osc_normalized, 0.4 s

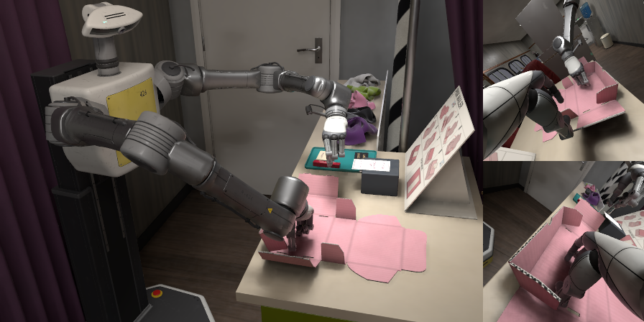R 644 -61 857, 0 1 -100, -8 100 1, 30, tips 14 19 122, 17 83 124, 7 47 80, -11 43 71. L 671 174 980, 8 -30 -95, -24 92 -31, 16, tips 16 -28 122, 18 -74 123, 7 -47 81, -11 -44 71. Base. Camera 996 -1055 1581, -41 81 -41, 91 42 -7

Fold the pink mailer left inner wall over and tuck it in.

[0.000, -0.004, -0.033, 0.000, 0.000, 0.000, 0.42, 0.000, 0.000, 0.000, 0.000, 0.000, 0.000, 0.000, 0.000, 0.000, 0.000, 0.000, 0.000, 0.345, -0.307, -0.123, 0.353, 0.066, -0.187, 0.68, 0.000, 0.000, 0.000, 0.000, 0.000, 0.000, 0.000, 0.000, 0.000, 0.000, 0.000, 0.000, 0.000, 0.000, 0.000]
